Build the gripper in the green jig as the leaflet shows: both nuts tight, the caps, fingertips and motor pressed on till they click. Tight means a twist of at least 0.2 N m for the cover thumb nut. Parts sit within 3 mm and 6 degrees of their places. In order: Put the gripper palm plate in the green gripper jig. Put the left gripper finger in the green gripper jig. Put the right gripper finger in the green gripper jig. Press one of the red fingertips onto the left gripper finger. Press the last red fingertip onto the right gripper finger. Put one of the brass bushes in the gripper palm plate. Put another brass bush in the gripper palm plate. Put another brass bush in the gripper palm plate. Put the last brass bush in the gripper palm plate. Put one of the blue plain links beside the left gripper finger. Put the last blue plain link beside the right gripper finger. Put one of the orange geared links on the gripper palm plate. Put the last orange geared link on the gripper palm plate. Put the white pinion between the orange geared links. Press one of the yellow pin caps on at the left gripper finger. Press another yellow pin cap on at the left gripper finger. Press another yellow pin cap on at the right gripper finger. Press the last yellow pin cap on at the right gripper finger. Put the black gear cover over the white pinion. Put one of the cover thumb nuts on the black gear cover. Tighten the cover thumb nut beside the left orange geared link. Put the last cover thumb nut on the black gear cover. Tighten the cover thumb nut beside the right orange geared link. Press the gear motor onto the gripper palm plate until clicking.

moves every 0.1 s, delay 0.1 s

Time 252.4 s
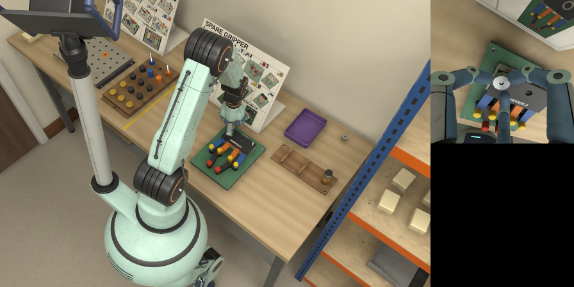C555 R520811487500600500572500431032t500475632i521507631m481515632e499675445

R500486500i501504501
Rm500498500
hold
hold
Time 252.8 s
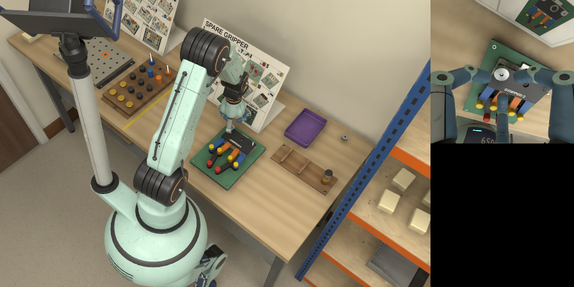C555 R520806487500600500572500431037t500474633i523513632m477513632e497672442

hold
B502495500
B505487500
B509480500
B511474500
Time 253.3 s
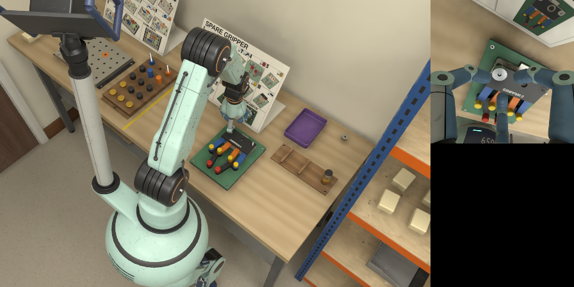C555 R522806486500600500572500431036t500474633i523513632m478513632e500672441

B512471500
B512471500
B511476500
B508482500
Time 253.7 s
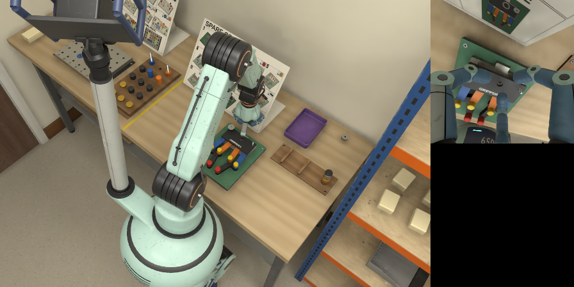C555 R535806482500600500572500431036t500474633i523513632m478513632e512672438

B504490500
hold
hold
hold
